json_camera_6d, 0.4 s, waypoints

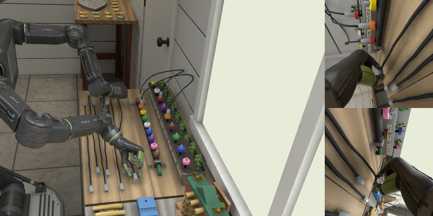R -98 238 1311, 13 95 -28, 97 -7 21, 2, tips 15 34 124, 16 59 125, 7 44 65, -10 41 57, -22 41 52. L -214 -50 1754, -22 15 96, -97 9 -24, 1, tips 15 -36 124, 16 -59 125, 6 -44 63, -10 -41 57, -21 -40 52. Base. Camera 936, 9 -85 -53
{"right": {"position": [-0.098, 0.238, 1.311], "rotation": [-0.182, 0.298, 0.937, 0.975, -0.070, 0.212], "gripper": 0.002, "thumb": [0.015, 0.034, 0.124], "index": [0.016, 0.059, 0.125], "middle": [0.007, 0.044, 0.065], "ring": [-0.010, 0.041, 0.057], "little": [-0.022, 0.041, 0.052]}, "left": {"position": [-0.214, -0.050, 1.754], "rotation": [0.122, 0.984, -0.129, -0.967, 0.088, -0.238], "gripper": 0.001, "thumb": [0.015, -0.036, 0.124], "index": [0.016, -0.059, 0.125], "middle": [0.006, -0.044, 0.063], "ring": [-0.010, -0.041, 0.057], "little": [-0.021, -0.040, 0.052]}, "base": [0.000, 0.000, 0.000]}

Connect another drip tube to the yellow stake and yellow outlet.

{"right": {"position": [-0.101, 0.146, 1.336], "rotation": [0.096, -0.047, 0.994, 0.993, -0.066, -0.099], "gripper": 0.000, "thumb": [0.015, 0.042, 0.121], "index": [0.017, 0.051, 0.123], "middle": [0.007, 0.045, 0.063], "ring": [-0.011, 0.043, 0.056], "little": [-0.021, 0.041, 0.051]}, "left": {"position": [-0.206, -0.113, 1.732], "rotation": [0.469, 0.810, -0.353, -0.869, 0.350, -0.349], "gripper": 0.001, "thumb": [0.016, -0.046, 0.120], "index": [0.017, -0.048, 0.122], "middle": [0.006, -0.045, 0.062], "ring": [-0.010, -0.043, 0.056], "little": [-0.021, -0.041, 0.051]}, "base": [0.000, 0.000, 0.000]}
